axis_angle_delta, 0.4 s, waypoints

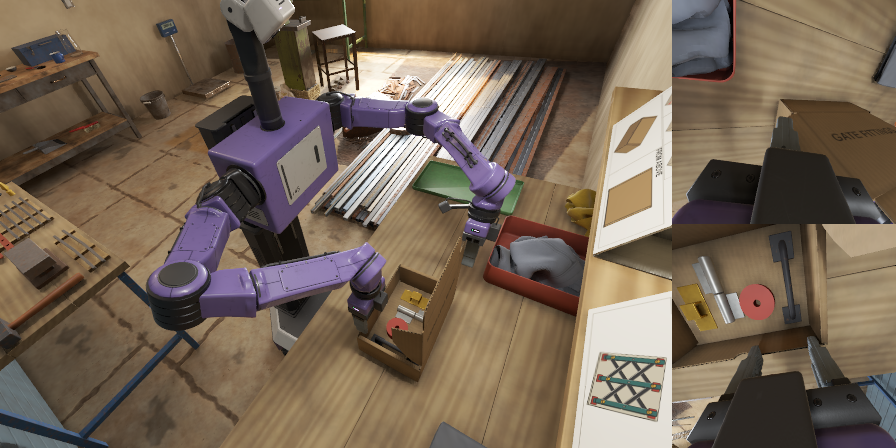R 436 -226 86, 1 0 -100, -2 -100 0, 65. L 606 2 139, 1 -36 -93, -3 -93 36, 0. Base. Camera 647 -555 815, -44 55 -71, 85 52 -13

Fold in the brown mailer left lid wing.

right position: 0.0 0.1 -0.9; rotation: 0.40 0.91 0.09 0.4; gripper: 6.5
left position: -5.7 -4.9 -0.1; rotation: 0.29 -0.96 0.05 15.5
